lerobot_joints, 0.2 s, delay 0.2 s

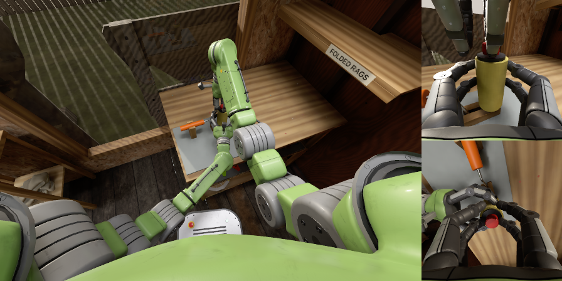R joints -11 22 55 37 116 152 128, 598 -97 948, -1 0 -100, 100 -1 -1, 17, tips 18 -17 146, 18 16 146, -18 19 147, -18 -19 147. L joints -47 1 15 70 73 47 -6, 595 -117 893, 99 -12 0, -12 -99 0, 47, tips 18 30 146, 18 -33 147, -18 -33 146, -18 31 146. Torso joints 683. Base. Camera 99 -7 1512, 49 -5 -87, -10 -100 0
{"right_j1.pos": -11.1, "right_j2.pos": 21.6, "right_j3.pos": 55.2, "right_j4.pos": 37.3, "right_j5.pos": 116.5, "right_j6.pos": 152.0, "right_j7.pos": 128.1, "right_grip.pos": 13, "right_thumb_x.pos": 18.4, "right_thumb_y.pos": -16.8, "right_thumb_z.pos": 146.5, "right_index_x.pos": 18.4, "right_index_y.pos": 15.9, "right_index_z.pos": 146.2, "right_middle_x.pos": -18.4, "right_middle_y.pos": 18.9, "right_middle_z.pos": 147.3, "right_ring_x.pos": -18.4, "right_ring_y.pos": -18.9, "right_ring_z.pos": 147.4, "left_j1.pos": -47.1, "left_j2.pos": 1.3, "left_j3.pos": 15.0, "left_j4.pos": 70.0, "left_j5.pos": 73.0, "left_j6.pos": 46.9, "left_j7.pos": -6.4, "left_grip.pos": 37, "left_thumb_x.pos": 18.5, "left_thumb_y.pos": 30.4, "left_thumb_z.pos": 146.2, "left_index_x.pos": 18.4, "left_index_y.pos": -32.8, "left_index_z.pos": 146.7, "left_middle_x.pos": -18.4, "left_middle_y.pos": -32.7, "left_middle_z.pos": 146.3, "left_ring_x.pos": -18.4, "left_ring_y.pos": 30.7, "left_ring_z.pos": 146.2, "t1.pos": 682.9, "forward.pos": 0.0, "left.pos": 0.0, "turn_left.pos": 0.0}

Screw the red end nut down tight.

{"right_j1.pos": -10.7, "right_j2.pos": 25.1, "right_j3.pos": 47.7, "right_j4.pos": 42.9, "right_j5.pos": 113.1, "right_j6.pos": 156.0, "right_j7.pos": 150.0, "right_grip.pos": 30, "right_thumb_x.pos": 18.4, "right_thumb_y.pos": -27.5, "right_thumb_z.pos": 146.4, "right_index_x.pos": 18.4, "right_index_y.pos": 27.0, "right_index_z.pos": 146.3, "right_middle_x.pos": -18.4, "right_middle_y.pos": 28.5, "right_middle_z.pos": 146.3, "right_ring_x.pos": -18.4, "right_ring_y.pos": -28.5, "right_ring_z.pos": 146.4, "left_j1.pos": -47.2, "left_j2.pos": 1.2, "left_j3.pos": 15.1, "left_j4.pos": 70.0, "left_j5.pos": 73.0, "left_j6.pos": 47.0, "left_j7.pos": -6.4, "left_grip.pos": 25, "left_thumb_x.pos": 18.4, "left_thumb_y.pos": 15.4, "left_thumb_z.pos": 142.2, "left_index_x.pos": 18.4, "left_index_y.pos": -10.9, "left_index_z.pos": 140.8, "left_middle_x.pos": -18.4, "left_middle_y.pos": -11.7, "left_middle_z.pos": 140.3, "left_ring_x.pos": -18.4, "left_ring_y.pos": 11.6, "left_ring_z.pos": 141.2, "t1.pos": 682.9, "forward.pos": 0.0, "left.pos": 0.0, "turn_left.pos": 0.0}
